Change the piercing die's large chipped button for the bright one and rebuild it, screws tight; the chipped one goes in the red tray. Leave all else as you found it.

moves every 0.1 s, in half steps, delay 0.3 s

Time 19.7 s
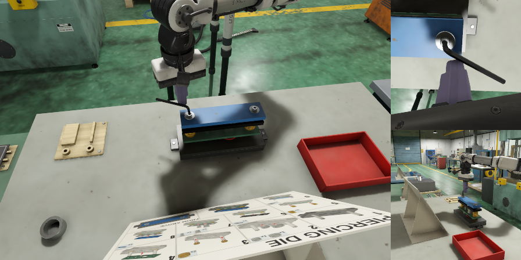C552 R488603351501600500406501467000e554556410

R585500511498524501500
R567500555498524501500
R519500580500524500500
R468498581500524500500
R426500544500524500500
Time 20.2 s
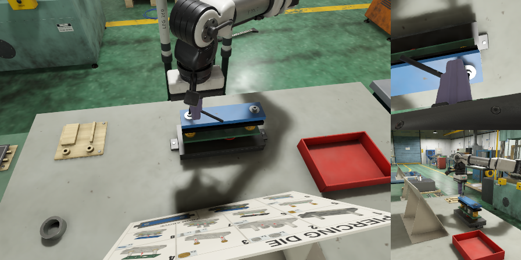C552 R503604346500600500401500489000e560558414

R412500495500524500500
R434500447502526499500
R474500417502526499500
R530500423501524502500
R571500451498524501500
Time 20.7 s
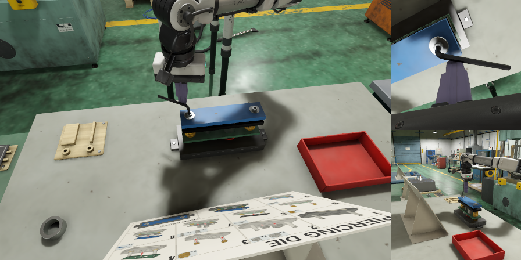C552 R488603351500600500401500512000e555558411

R585500501498524501500
R573500549500524500500
R525500579500524500500e562510544
R476498583500524500500e535506526
R433500551500524500500
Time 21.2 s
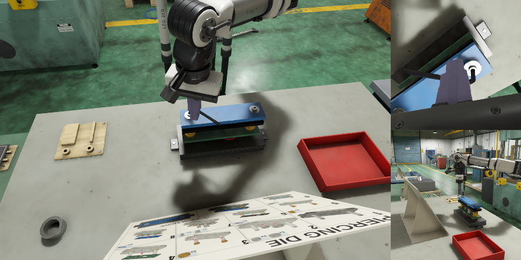C552 R502603345500600500406500534000e560559413

R414500506502524499500
R429500454502526499500
R467500420500524500500
R520500419501524502500
R564500444500524500500
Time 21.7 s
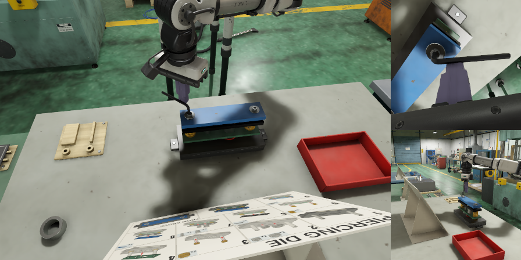C552 R488603352501600500416501554000e556560410

R585500492498524501500
R580500538498524501500
R547498558500524500500
R516498556502524499500
R499500533
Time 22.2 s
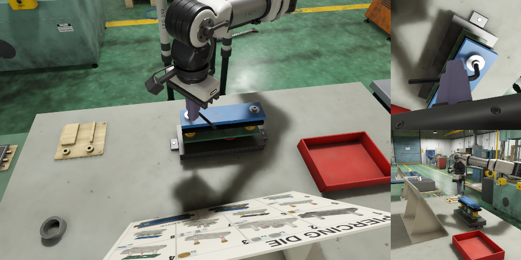C552 R502603344500600500430500572000e559562412

R500502512500504500500
hold
hold
hold
R499480498e494480501
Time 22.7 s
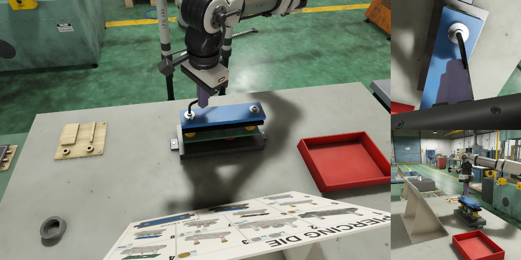C552 R504603352500600500438500579000e565562417

R497464495500500500518e488458503
R483470499e482462497
R469488503
R476498503
hold
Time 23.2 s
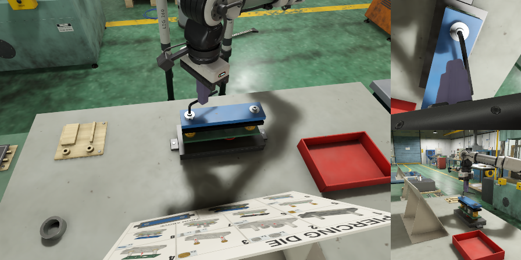C552 R503598351500600500438500579000e562556417

R498498501
hold
hold
hold
R504512502501502502500
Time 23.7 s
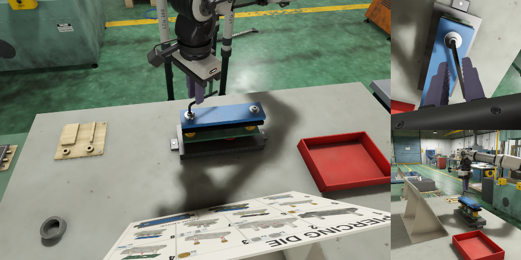C552 R499598352500600500438500579018e561555416

R505522504501504502500
R504526502500504500500
R500524500
R500514500
hold
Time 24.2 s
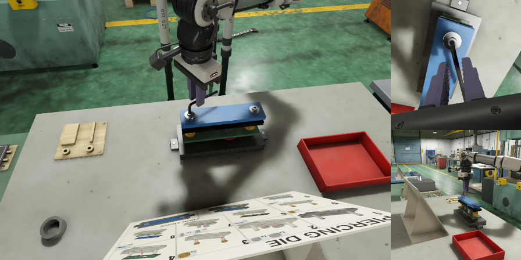C552 R500601352500600500440500580018e562557416

hold
R500500500500500500482
hold
hold
hold
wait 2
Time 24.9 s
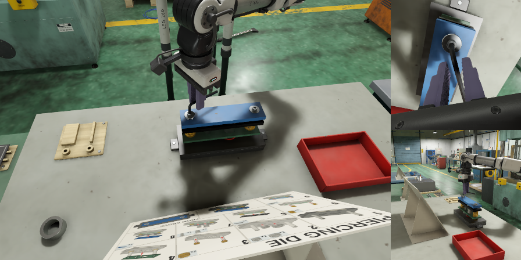C552 R500603352500600500440500580018e562558416

hold
hold
R503482501
R507466500502500499500
R528464504504500495500
R551474506506500491500
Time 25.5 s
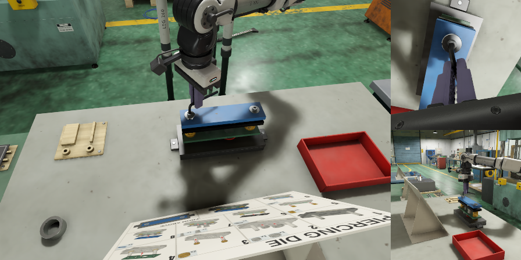C552 R500602352500600500440500580005e562557416

R580484507507498489500
R599492512510498486500
R607498514512498485500
R606500512513498483500
R602498510511500484500
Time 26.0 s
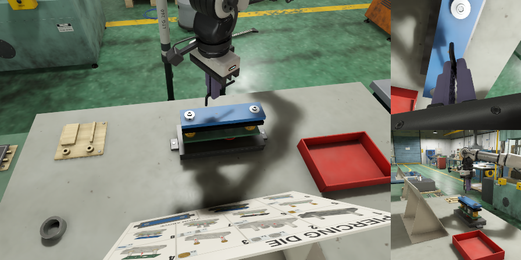C552 R516596354507600506440500580005e566553421

R592500511510500486500e515482524
R565512509508498490500e507478519
R535522504503500493500e502484511
R514518500e502498503
R503506501500500500500
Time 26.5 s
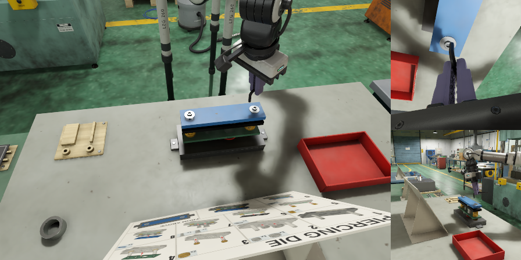C552 R540597357519597516439499579005e570549428

hold
hold
R502508499
R503514501
R503514501
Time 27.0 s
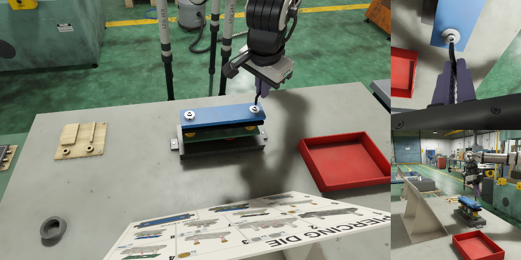C552 R542599357520597516439500579005e571549428

R501510502
R500508500
R500506500
R499504498
hold
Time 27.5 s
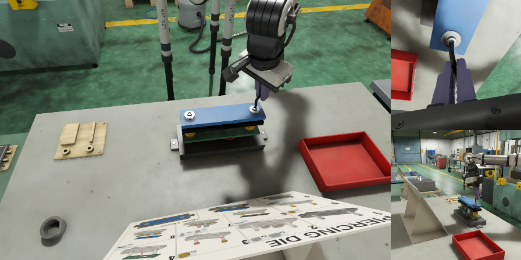C552 R543602357520597516439500579005e571551428

R498502497
R496502498
R499502498498500504500
R499502498494500509500
R498504501490494514500
R498506501486492516500
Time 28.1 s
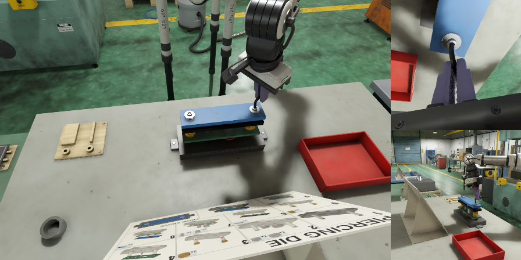C552 R542602357520597516439500579005e571551428

R503508501486504518500
R504508500486516518500
R502508499491510512500
R500504500496496505500
R498502501
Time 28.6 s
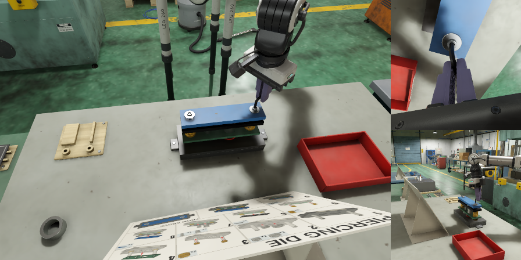C552 R543604358508600506439500579005e579555436

hold
hold
R500502500501500502513
hold
hold
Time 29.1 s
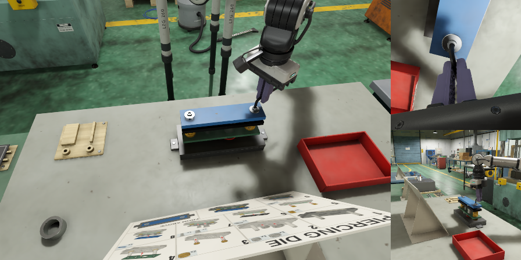C552 R543604358504600503439500579005e580556437

hold
hold
hold
R500490500
R500476500
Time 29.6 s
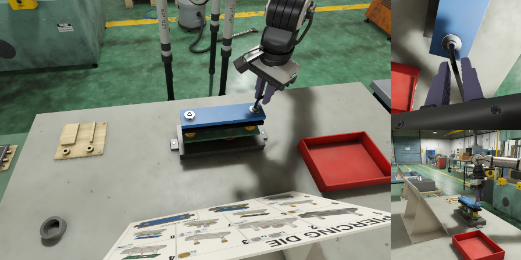C552 R543605358503600503439499579018e580556437

R513470499498500501482
R538476497497500502500
R550492497496500505500
R546508498496500505500
R529522498498500504500
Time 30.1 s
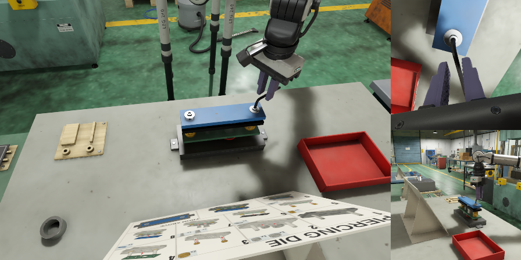C552 R548599357502600502439500579017e580554438

R513528499
R500524504
R496512517
R493502523
R490498522
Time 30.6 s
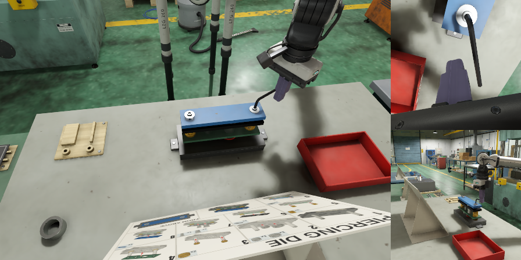C552 R553604357500600500439499579000e583558442

R488500519
R488500519
R483502525
R477502531
R470502531
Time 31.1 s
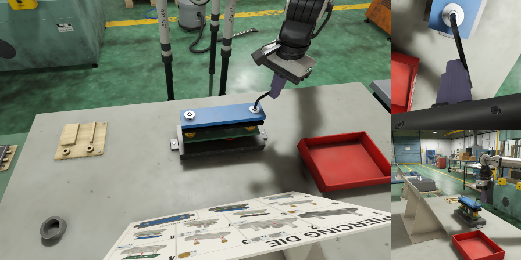C552 R551604362500600499439501579000e585557445

R462502526
R454502517
R448500499
R446500484
R447500472500500500500
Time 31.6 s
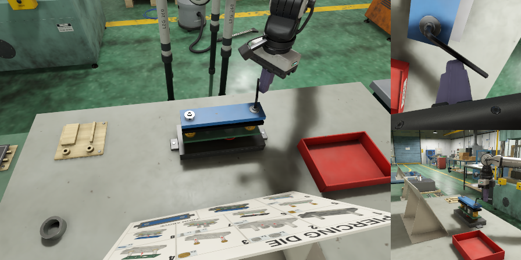C552 R543604367500600500439500579000e585556447

R460500470
R481500484
R495500496
hold
hold
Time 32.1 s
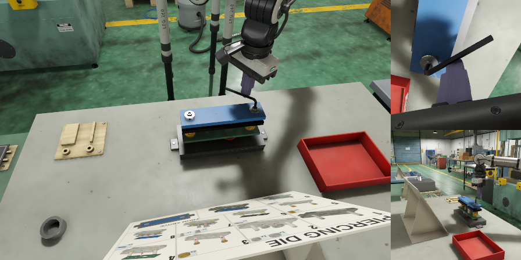C552 R532604362500600500439500579000e580555438

hold
R488500470500488500500
R482500441500476500500
R507500420500472500500
R543500424499472498500
R577500464499472498500
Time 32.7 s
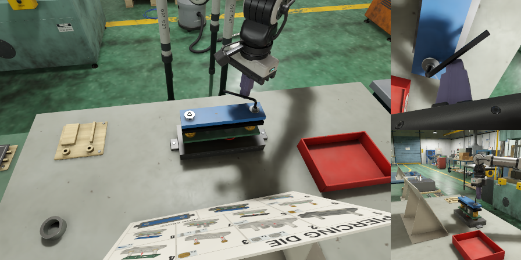C552 R531604358500600500435500576000e577555433

R587500512497472499500
R562498558498472501500
R518498586500472500500
R462498575500472500500
R422498541500472500500
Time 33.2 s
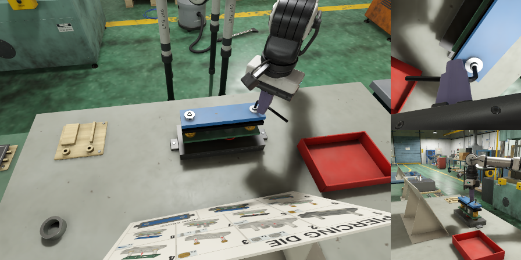C552 R545604350500600500417500556000e579555436

R414500487502474499500
R435500441502474499500
R484500418500472500500
R536500421498472501500
R576500463498472501500
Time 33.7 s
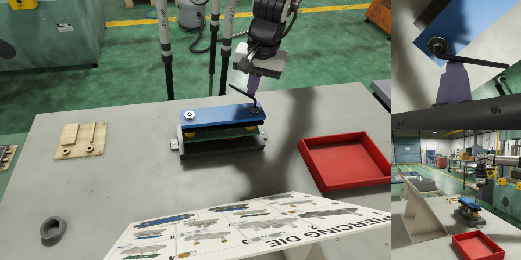C552 R532604359500600500406500533000e576551434

R589500511500472500500
R563498560499472498500
R518498586499472498500
R462498575500472500500
R422498541500472500500
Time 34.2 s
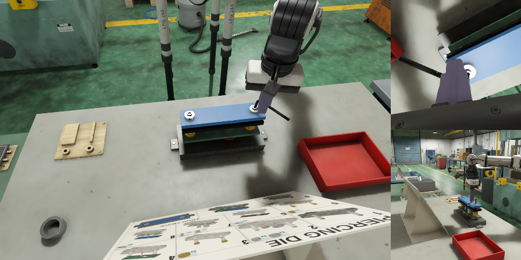C552 R545604350500600501400500507000e578551436

R415500484500474500500e476508454
R435500441502474499500e463532422
R486502417501472502500e462530427
R536502421500472500500e471512457
R576500463500472500500
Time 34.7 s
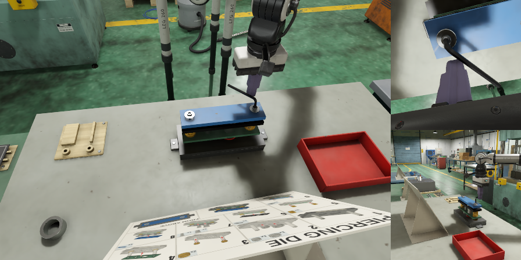C552 R531603356501600500402501480000e576551434

R587498512500472500500
R563498560498472501500
R518498586497472499500
R462498575499472498500
R422498541502472499500
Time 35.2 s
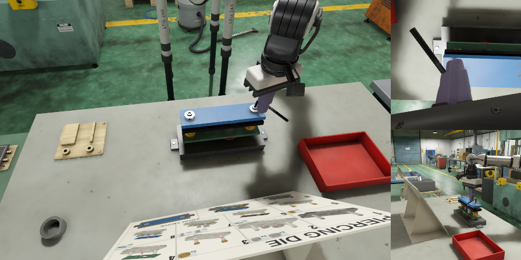C552 R545603350500600501410500457000e578552436

R416500486503474501500
R436500438501474502500
R486500417500472500500
R537500423500472500500
R577500464500472500500
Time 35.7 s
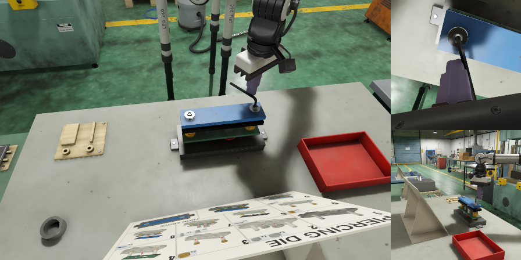C552 R533603359500600500423500436000e575547435

R587500512497472499500
R560500559497472499500e550506566
R515498585500472500500e551512572
R461498574500472500500e527500544
R424498545502472499500e500488507
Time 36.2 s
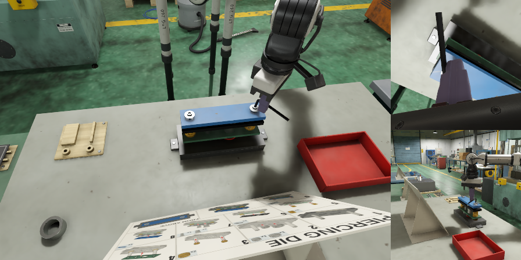C552 R545603350500600500443500418000e577549437

R423500508502474499500e483498473
R445500483500476500500e482516459
R470500481500484500500e488518470
hold
hold
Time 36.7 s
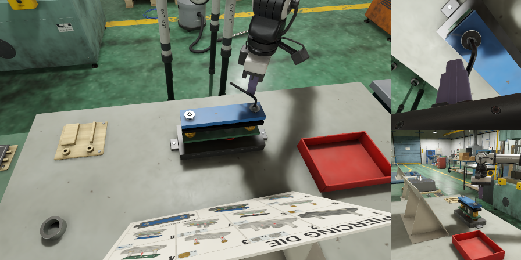C552 R533603361500600500465500406000e578550438

hold
hold
R501482502
R500464504497500502500
R501464506480502505500
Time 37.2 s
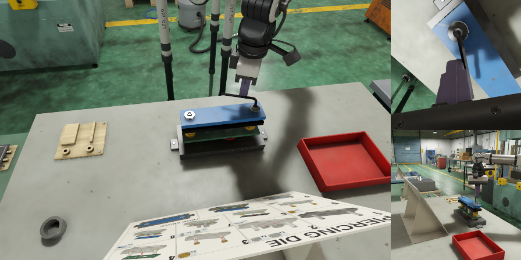C552 R531603360500600500470500405000e578551437

R503476505460504508518
R504486502448504511500
R500492500445504513500
R500494500443504514500
R500494500444502516500e546570589
